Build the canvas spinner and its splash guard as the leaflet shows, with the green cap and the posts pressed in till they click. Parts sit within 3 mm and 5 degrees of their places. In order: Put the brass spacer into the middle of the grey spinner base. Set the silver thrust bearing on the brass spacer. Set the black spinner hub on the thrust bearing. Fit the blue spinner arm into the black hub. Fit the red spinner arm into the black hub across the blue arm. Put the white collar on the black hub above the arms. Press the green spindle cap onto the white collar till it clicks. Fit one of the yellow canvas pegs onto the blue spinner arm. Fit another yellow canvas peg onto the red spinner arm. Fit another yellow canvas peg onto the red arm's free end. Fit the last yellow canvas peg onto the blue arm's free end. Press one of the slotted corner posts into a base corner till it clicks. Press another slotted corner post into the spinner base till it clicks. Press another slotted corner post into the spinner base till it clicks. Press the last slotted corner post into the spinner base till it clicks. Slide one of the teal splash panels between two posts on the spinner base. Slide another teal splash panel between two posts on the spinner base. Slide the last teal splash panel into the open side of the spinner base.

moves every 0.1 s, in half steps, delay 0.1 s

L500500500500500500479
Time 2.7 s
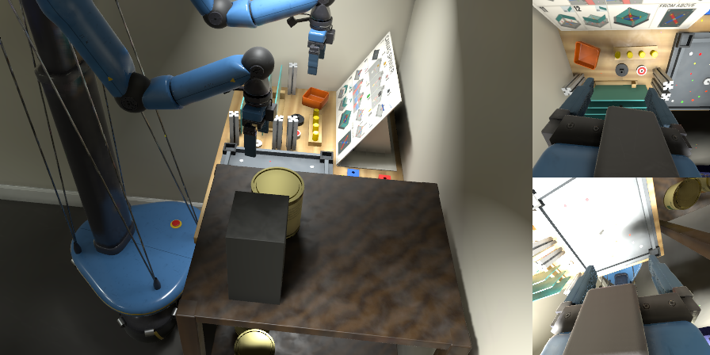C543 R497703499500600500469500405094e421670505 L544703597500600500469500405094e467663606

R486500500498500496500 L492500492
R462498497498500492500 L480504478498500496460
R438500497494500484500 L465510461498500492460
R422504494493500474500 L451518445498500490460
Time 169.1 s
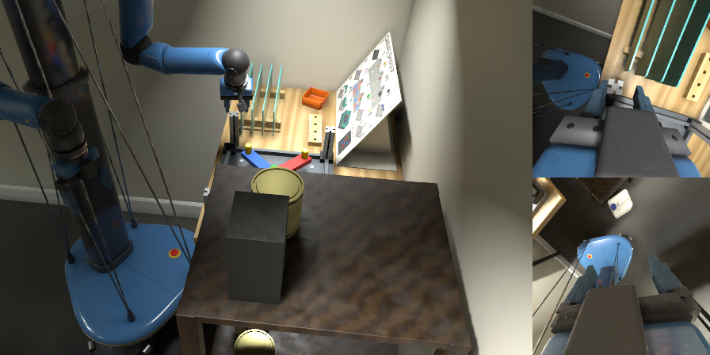C543 R397716459512599492444500417094e325667508 L480726569498593538600500503048e409679577

hold
L502500499
hold
L500510500
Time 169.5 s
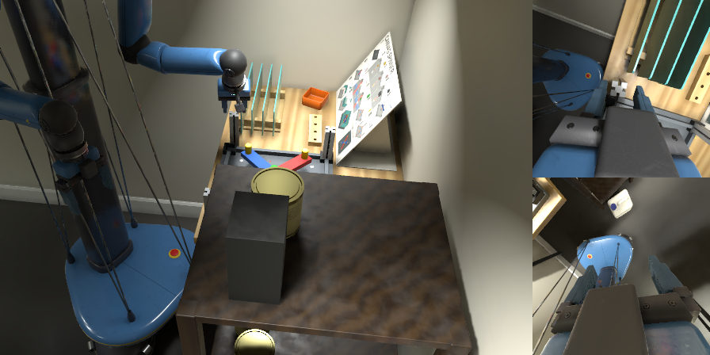C543 R398716459512599492444500417094e325666508 L480727569498593538600501503048e407679578

L497526503499502498500
L497534503
L498536501
L500524500
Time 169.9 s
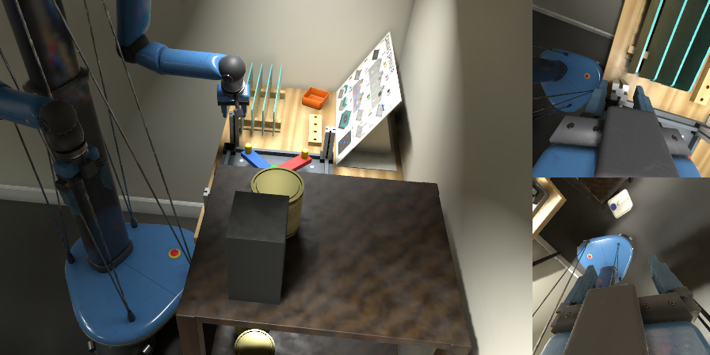C543 R397716459512599492444500417094e325666508 L479733569499593538600500502048e406678578

L500510500
hold
L498500501500500500471
hold
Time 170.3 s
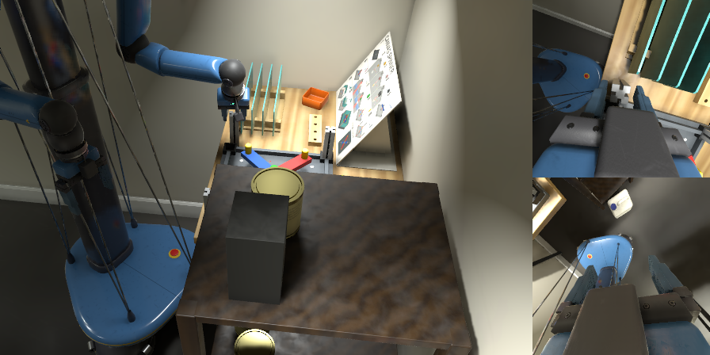C543 R398716459512599492444500417094e325666508 L479735569499593538600500502048e406678578

hold
hold
hold
hold
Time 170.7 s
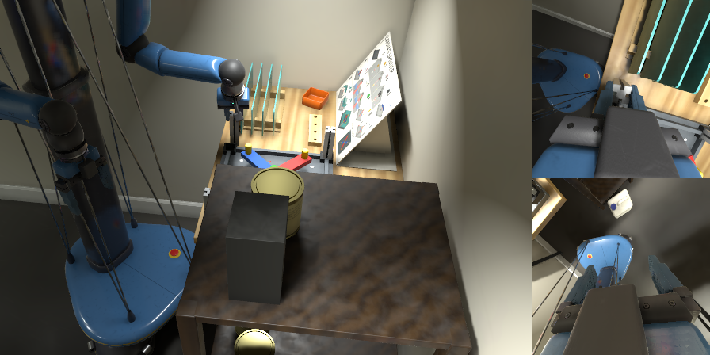C543 R398716459512599492444500417094e325666508 L479735569499593538600500502029e406678578

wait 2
L502488499500506500500
L502476499500514500500
L502476499500524500500
L501478498500532500500
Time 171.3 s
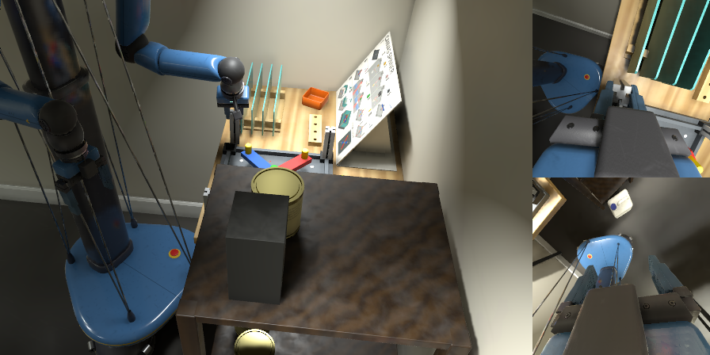C543 R398716459512599492444500417094e325667508 L479733569501593538600500497029e405678579

L503480497500534500500
L503482497500534500500
L503482497500534500500
L501484498502534499500
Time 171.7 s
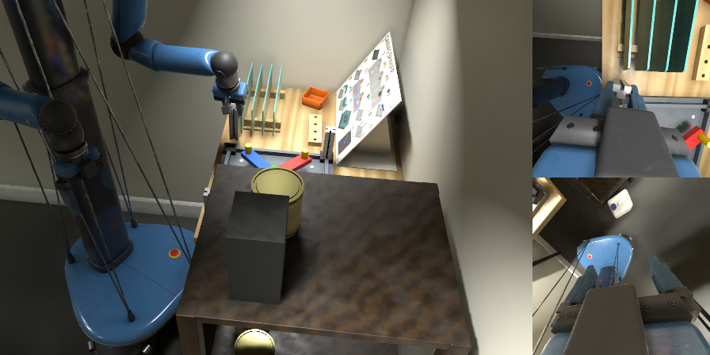C543 R398716459512599492444500417094e325667508 L480728569511593536596500472029e401677581

L503484495502534499500
L502482493500534500500
L500482494500534500500
L500484494500536500500
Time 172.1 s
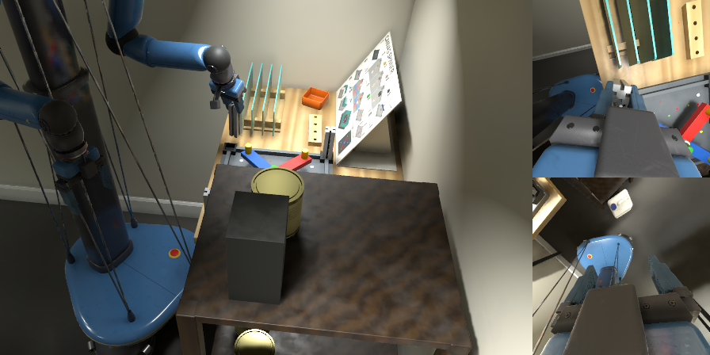C543 R398716459512599492444500417094e325667508 L480725568520593532585500448029e397675584

L500486492500536500500
L499484488500534500500
L498486486500534500500
L498490486500534500500
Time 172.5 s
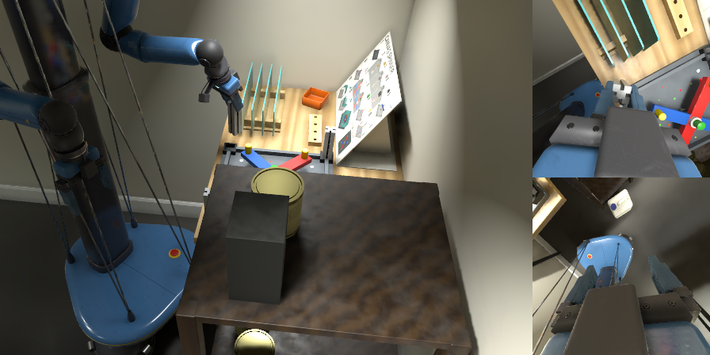C543 R398716459512599492444500417094e325667508 L480721566528593526568500427029e393673587

L498492484500534500500
L497494482500534500500
L495496481500534500500
L495498481500534500500
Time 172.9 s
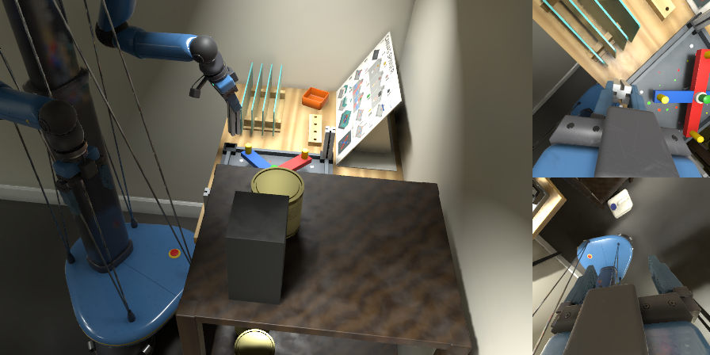C543 R398716459512599492444500417094e325667508 L480720562533593518546500411029e390671589

L495500481498536501500
L495502483498536501500
L495504483500534500500
L495504481500534500500
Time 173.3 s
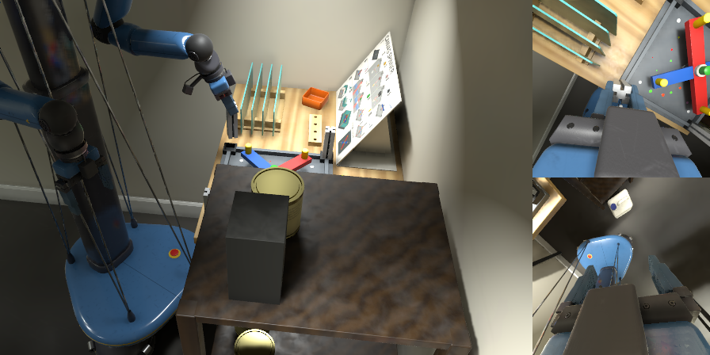C543 R398716459512599492444500417094e325667508 L479720558537593508520500402029e386669591

L495506481500534500500
L495510483500532500500
L496518486500524500500
L497522490500514500500
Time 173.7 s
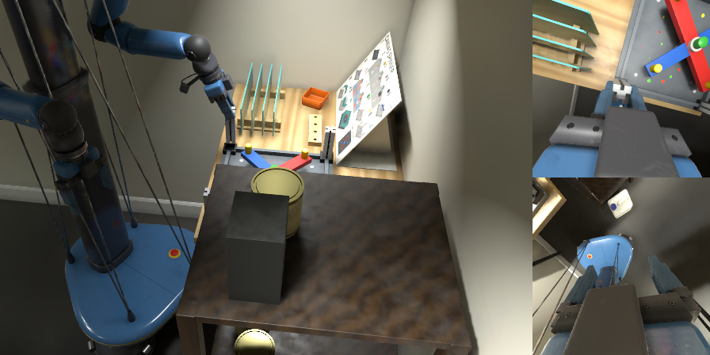C543 R398716459512599492444500417094e325667508 L478721554537593498495500400029e384668591

L497516497500506500500
L498506501500502500500
L500498500
hold
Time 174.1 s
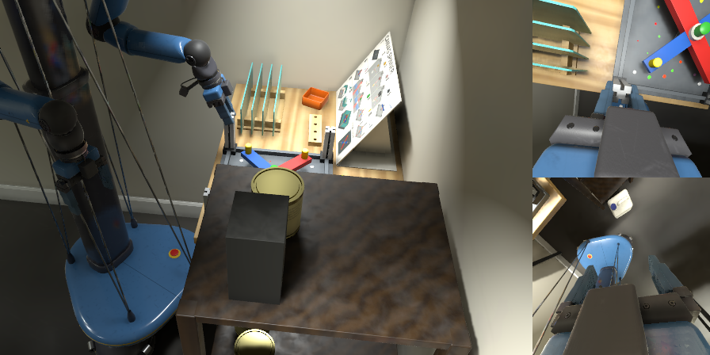C543 R398716459512599492444500417094e325666508 L477725553537593496488500401029e384668591

hold
L500504500
L498508501499500498500
L498508501
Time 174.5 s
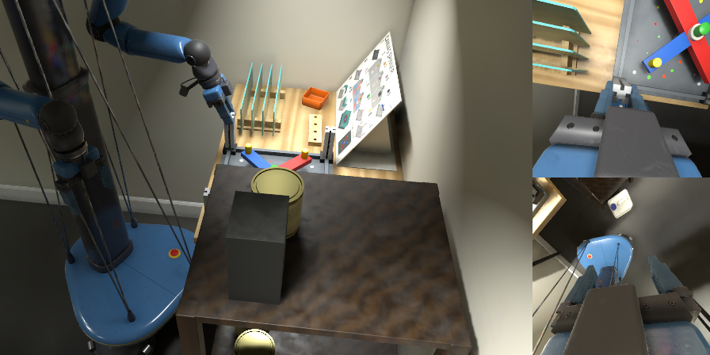C543 R398716459512599492444500417094e325666508 L477725553537593496488500401029e384668591

L498508501
L500508500
L500508500
hold
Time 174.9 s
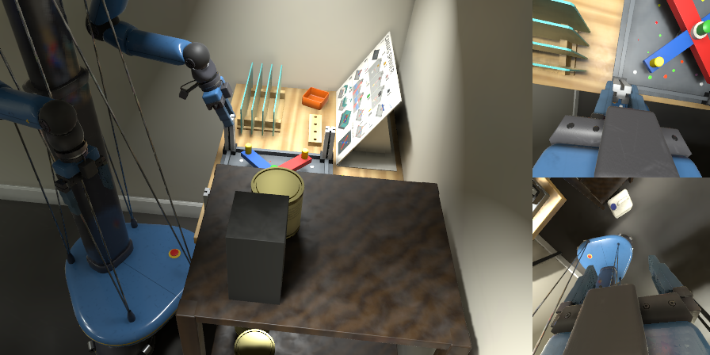C543 R398716459512599492444500417094e325666508 L477727553538592495488500401029e383668591

hold
hold
hold
L500502500
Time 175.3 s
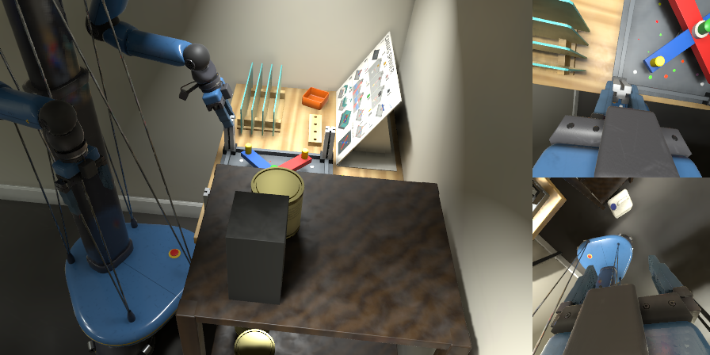C543 R398716459512599492444500417094e325667508 L477728553538592495488500401029e383668591

L500506500
L500510500
L500510500
L500510500
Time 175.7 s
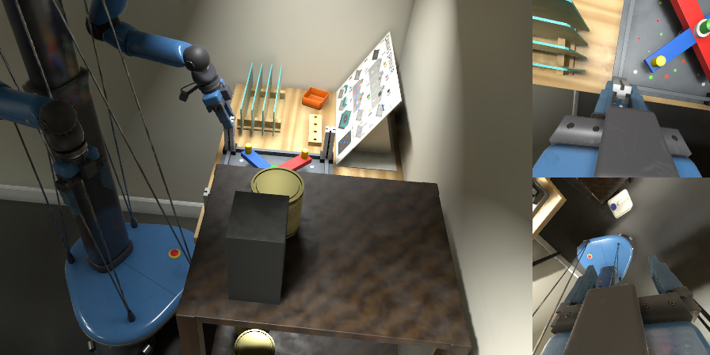C543 R397716459512599492444500417094e325667508 L477729553538592495488500401029e383668591

L502510499
L500512500
L501516502
L501522502
